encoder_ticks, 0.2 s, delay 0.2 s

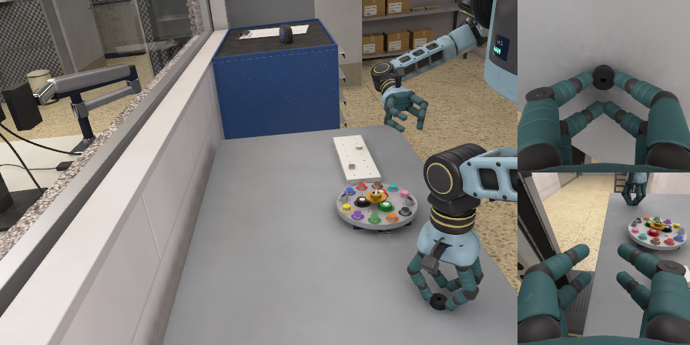R joints -56 51 28 116 130 -86 -18, 215 -250 110, -9 96 -27, 100 9 0, 30, tips 19 -23 131, 19 23 131, -19 23 131, -19 -23 131. L joints 75 75 -110 133 -117 69 24, 309 254 17, 0 0 -100, 77 -64 0, 19, tips 18 17 130, 19 -18 131, -19 -6 126, -19 6 126. Torso joints 657. Base. Camera 540 767 531, 7 -88 -46, -99 -2 -11
1410,2632,2370,3364,3523,1071,1838,30,19,-23,131,19,23,131,-19,23,131,-19,-23,131,2902,2898,801,3558,711,2828,2325,19,18,17,130,19,-18,131,-19,-6,126,-19,6,126,657,0,0,2048

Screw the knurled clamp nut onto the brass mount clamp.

1411,2632,2368,3362,3523,1071,1837,29,19,-23,131,19,23,131,-19,23,131,-19,-23,131,2956,2812,813,3577,759,2882,2466,4,18,8,127,19,-3,125,-19,-3,126,-19,4,126,657,0,0,2048
